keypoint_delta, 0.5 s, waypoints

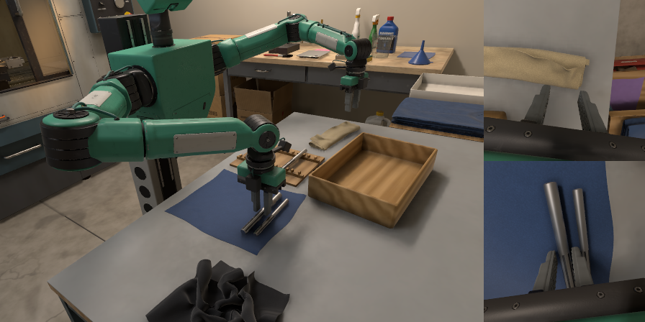R 21 491 647, -1 100 0, 82 1 -57, 21. L 395 415 1153, 0 100 -1, 76 0 65, 40. Base. Camera 514, -3 48 88, 100 6 0

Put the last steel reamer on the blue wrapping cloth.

R508464518501500500501500500 L500500500500500500500500500 B500500500
